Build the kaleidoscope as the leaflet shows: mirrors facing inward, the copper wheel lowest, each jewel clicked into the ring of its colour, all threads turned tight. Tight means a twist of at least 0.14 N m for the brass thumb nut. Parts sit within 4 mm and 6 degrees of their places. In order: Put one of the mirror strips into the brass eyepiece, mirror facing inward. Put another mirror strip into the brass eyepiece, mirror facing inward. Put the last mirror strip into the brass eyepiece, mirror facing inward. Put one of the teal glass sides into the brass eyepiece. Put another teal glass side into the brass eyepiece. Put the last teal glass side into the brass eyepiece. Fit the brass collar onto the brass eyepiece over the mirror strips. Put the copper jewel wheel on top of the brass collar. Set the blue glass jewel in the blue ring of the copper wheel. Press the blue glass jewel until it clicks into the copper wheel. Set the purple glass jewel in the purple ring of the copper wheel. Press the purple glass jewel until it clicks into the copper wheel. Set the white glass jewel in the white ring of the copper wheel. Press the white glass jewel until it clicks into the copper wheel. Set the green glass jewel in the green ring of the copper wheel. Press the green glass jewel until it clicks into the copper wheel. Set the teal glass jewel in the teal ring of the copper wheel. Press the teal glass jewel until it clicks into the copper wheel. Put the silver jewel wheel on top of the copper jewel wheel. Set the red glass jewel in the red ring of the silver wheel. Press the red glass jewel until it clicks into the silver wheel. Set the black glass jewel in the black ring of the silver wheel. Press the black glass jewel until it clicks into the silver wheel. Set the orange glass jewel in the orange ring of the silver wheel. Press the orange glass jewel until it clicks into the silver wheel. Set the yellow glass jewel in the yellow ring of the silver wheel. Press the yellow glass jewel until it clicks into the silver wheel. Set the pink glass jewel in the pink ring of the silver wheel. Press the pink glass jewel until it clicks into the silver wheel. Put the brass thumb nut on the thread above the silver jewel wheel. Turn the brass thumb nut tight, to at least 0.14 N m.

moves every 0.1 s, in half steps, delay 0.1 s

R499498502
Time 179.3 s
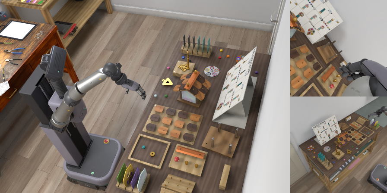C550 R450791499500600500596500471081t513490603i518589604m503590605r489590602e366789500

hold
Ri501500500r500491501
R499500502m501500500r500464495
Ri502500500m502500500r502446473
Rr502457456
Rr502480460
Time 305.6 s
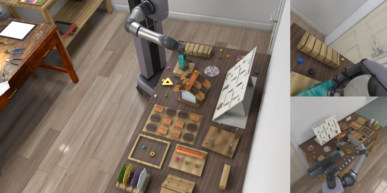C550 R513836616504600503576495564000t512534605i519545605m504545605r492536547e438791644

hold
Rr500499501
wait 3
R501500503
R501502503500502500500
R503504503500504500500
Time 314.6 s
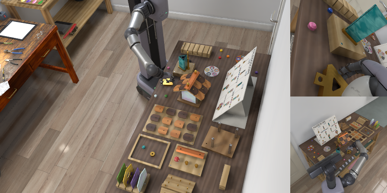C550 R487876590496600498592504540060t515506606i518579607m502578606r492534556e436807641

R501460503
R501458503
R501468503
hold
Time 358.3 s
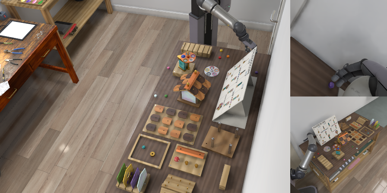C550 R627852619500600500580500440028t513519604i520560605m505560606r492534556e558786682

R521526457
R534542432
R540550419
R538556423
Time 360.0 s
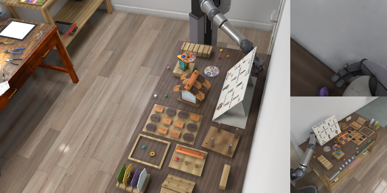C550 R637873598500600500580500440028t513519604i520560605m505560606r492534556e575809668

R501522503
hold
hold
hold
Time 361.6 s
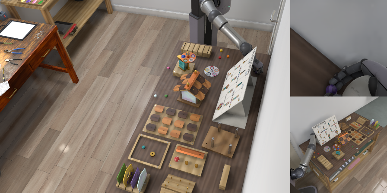C550 R636874598501600500580500440014t513525604i520551606m505552605r492534553e575809668

R517392540r500500498
R527378564499500502500
R533372578t500507499m500496499r500501498
R537370586t500507498
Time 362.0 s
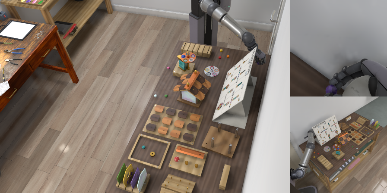C550 R640854606500600500580500440014t513524605i520550606m506552605r492534551e574795675

R537372586t500508498i499496499r500501498
R537372586m499495498r500501498
R537374586t500509498e497438556
R535382581r500501498
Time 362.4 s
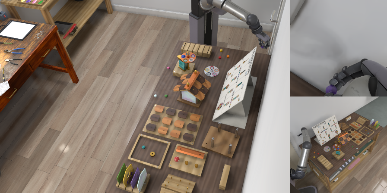C550 R646835619500600500580500440014t513524605i520550606m505551606r492535549e574784682

R531394573i500496498
R526414560
R520432548
R512456532
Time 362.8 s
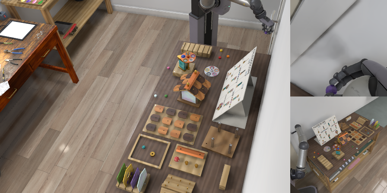C550 R651817631500600500580500440014t513525605i520550605m505551606r492536547e575775692

R506478516
hold
hold
hold
hold
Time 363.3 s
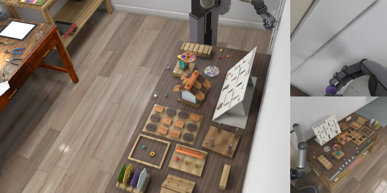C550 R652814633500600500580500440014t513525605i520550605m505551606r492536547e575774693

B498498500
B492493500
B482486500
B473478500
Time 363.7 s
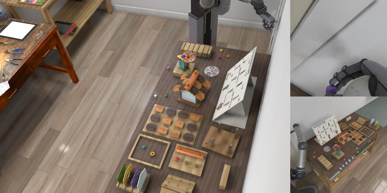C550 R650815633499600500580501440014t513525605i520550605m505551606r492536547e573774693

B465471500
B458465500
B453461499
B450459499
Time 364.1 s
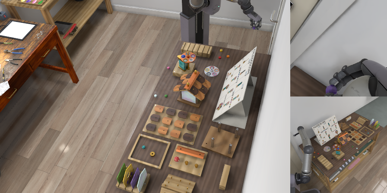C550 R630815638500600500580500440014t513525605i520550605m505551606r492536547e556774697

B449458500
B449458500
B451460500
B455463500
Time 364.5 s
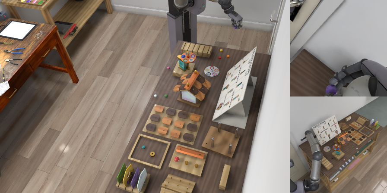C550 R599814645500600500580500440014t513525605i520550605m505551606r492536547e522774705

B460467500
B467473499
B475480499
B485487500
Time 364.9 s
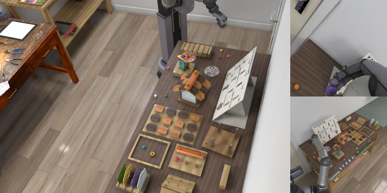C550 R580814649500600500580500440014t513525605i520550605m505551606r492536547e504774709

B494494501
B499496502
B500491504
B499483508
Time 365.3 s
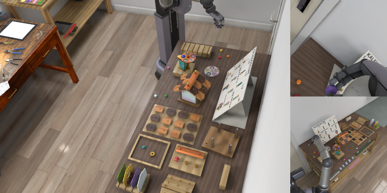C550 R579814649499600500580500440014t513525605i520550605m505551606r492536547e501774708

B498476511
B498469515
B498462518
Ri499497499m500494497 B497456521
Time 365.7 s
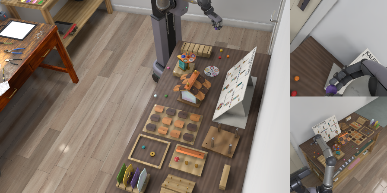C550 R574814644500600500583500444014t513525605i520550605m505551606r492536547e494774700

B497451523
B497446525
B497441528
B497437530
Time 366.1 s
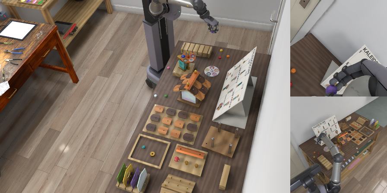C550 R567814637500600500586500449014t513524605i520550605m505551605r492536547e485774690

B497433532
B497430533
B497428534
B497427534
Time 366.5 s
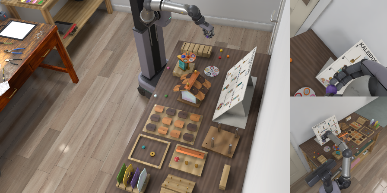C550 R557814623500600500591500459014t513524605i520550605m505551605r492536547e469774665

B497426535
B497426535
B497426535
B497427534
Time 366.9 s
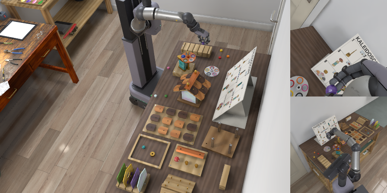C550 R548814609500600500595500468014t513524605i520550605m505551605r492536547e457774642

B497429534
B497432532
B497435531
B497439529
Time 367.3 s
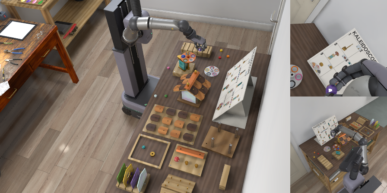C550 R543814597500600500597500476014t513524605i520550605m505551605r492536547e450774625

B497444527
B498449524
B498454522
B498460519
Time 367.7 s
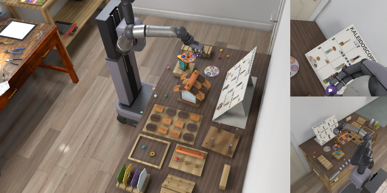C550 R539814586500600500599500484014t513524605i520550605m505551605r492536547e444774605

B498466516
B498473513
B498480509
B499487506
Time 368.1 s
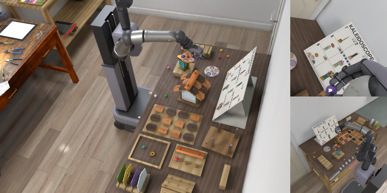C550 R537815579500600500599500489014t513524605i520550605m505551605r492536547e440774592

hold
hold
hold
hold
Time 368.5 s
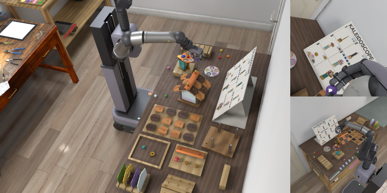C550 R537814579500600500599500489014t513524605i520550605m505551605r492536547e440774591

hold
hold
hold
hold
R512508523500480500500
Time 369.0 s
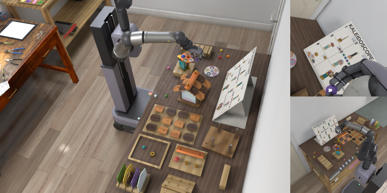C550 R537814578500600500599500489014t513524605i520550605m505551605r492536547e440774591

R524520545500460500500
R534530563500438500500
R535534570500424500500
R530532570500414500500
